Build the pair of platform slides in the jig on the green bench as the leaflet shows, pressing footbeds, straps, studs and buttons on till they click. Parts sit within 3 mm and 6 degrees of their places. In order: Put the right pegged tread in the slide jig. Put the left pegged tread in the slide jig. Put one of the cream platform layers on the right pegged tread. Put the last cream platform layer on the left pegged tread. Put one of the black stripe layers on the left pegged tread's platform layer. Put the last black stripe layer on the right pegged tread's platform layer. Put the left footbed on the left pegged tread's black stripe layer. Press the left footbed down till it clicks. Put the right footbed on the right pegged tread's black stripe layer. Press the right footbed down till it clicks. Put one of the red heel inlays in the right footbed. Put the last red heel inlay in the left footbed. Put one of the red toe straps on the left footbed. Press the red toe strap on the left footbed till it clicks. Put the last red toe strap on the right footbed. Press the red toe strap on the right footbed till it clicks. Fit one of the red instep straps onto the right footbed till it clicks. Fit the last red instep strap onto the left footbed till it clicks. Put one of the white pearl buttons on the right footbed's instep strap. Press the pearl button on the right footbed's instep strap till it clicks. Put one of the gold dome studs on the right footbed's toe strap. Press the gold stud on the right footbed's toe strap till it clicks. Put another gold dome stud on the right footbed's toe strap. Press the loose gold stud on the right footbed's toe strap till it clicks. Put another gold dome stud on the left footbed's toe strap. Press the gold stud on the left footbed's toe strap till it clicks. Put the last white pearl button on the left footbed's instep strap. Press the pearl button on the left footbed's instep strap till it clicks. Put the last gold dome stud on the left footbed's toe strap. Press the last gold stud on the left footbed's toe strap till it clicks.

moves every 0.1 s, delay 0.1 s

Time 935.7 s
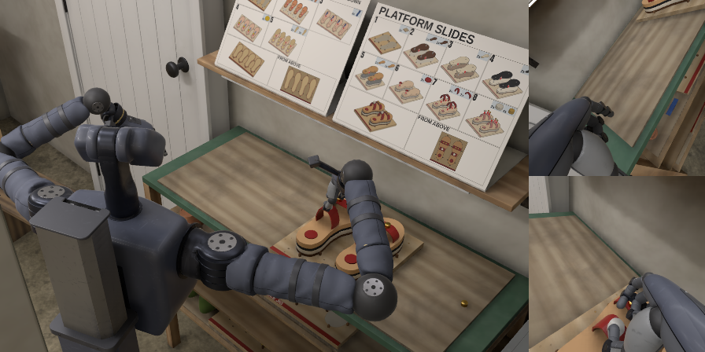C536 R540767583470595508525500597013t517527607i518566608m506543573r490542562l478540557e554744478 L412768640500600500404500471072t515512623i515395623m506457574r490459566l478461560e319750612

R500499504496500485500r500500502
R501499501496500485500i499500500m500500501r500500502
R501499501496500485500
R502499501497500486500r500499501l501499501
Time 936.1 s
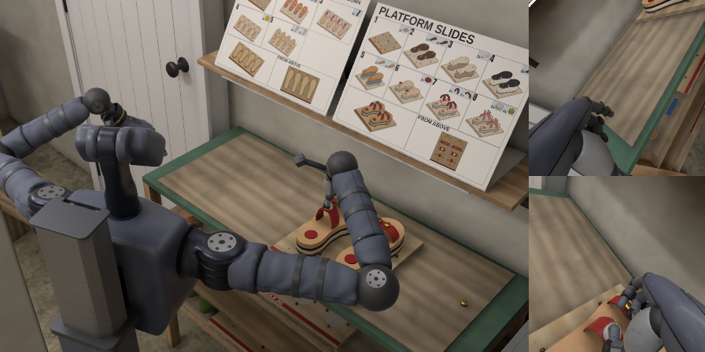C536 R541767583492600502525500597013t517527607i517566608m506544574r490542565l478540559e556744484 L412768640500600500404500471072t515512623i515395623m506457574r490459566l478461560e319750612

R501500500498500491500
R500502499r500499501
R500505500
R500507500r500499501
